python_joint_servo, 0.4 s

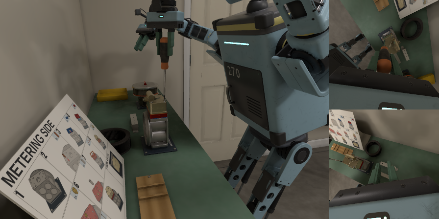R joints 145 73 -104 121 -81 65 18, 466 -282 1212, 54 35 -77, 54 -84 0, 20. L joints 155 14 -114 96 -45 78 116, 407 27 1215, 2 -2 -100, 75 -66 3, 29. Torso joints 478. Base. Camera 556 735 1276, -19 -92 -35, -98 21 -3
right.servo_j([2.524, 1.269, -1.820, 2.114, -1.409, 1.130, 0.318])
right.gripper.move(0.020)
left.servo_j([2.699, 0.244, -1.984, 1.670, -0.784, 1.367, 2.020])
left.gripper.move(0.029)
torso.move(0.478)
base.move(0.000, 0.000, 0.000)

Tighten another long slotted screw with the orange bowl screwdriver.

right.servo_j([2.525, 1.268, -1.820, 2.113, -1.409, 1.130, 0.318])
left.servo_j([2.655, 0.238, -1.950, 1.643, -0.810, 1.403, 1.861])
left.gripper.move(0.011)
